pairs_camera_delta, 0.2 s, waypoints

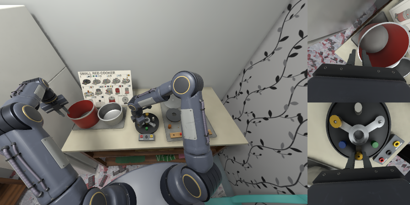R -102 155 742, 0 68 73, 58 60 -55, 22. L -574 71 665, 0 68 73, 67 -54 51, 18. Base. Head -14 47. Camera 1504, 0 -68 -74

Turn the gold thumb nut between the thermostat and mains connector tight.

R: position x=-1 y=+0 z=+0 rotation rx=-0.1 ry=-0.1 rz=-0.1 grip=+15 | L: position x=+0 y=+0 z=+0 | base forward=+0 left=+0 turn_left=+0.0
